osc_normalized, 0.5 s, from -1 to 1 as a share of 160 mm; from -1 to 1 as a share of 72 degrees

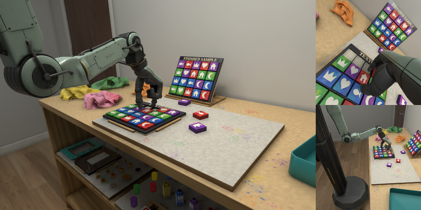R 538 61 68, -21 -6 -98, 98 -2 -21, 32, tips 19 21 148, 19 92 150, 8 53 87, -14 49 77. Base. Camera -26 -542 348, 68 65 -33, 68 -73 -5

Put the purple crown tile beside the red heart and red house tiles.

[0.015, -0.602, 0.042, 0.014, -0.072, -0.115, 0.43, 0.000, 0.000, 0.000, 0.000, 0.000, 0.000, -0.006, -0.003, 0.017, 0.000, 0.000, 0.000, 0.000, 0.000, 0.000]
